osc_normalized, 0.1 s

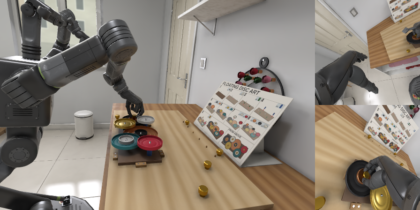R 451 -103 71, 0 1 -100, 89 -46 -1, 18, tips 15 31 124, 24 64 125, 6 64 125, -10 42 56, -22 42 51. L 280 250 348, 0 0 -100, -100 0 0, 96, tips 15 12 123, 21 -106 124, 4 -106 125, -13 -107 122, -28 -104 102. Base. Camera 158 -883 372, 46 84 -27, 89 -46 7

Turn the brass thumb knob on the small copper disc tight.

[0.006, -0.001, -0.002, -0.004, -0.006, -0.312, 0.93, 0.000, 0.000, 0.000, 0.000, 0.000, 0.000, 0.000, 0.000, 0.000, 0.000, 0.000, 0.000, 0.000, 0.000, 0.000, 0.001, 0.002, -0.001, 0.000, 0.000, 0.000, -1.00, 0.000, 0.000, 0.000, 0.000, 0.000, 0.000, 0.000, 0.000, 0.000, 0.000, 0.000, 0.000, 0.000, 0.000, 0.000, 0.000, 0.000, 0.000]
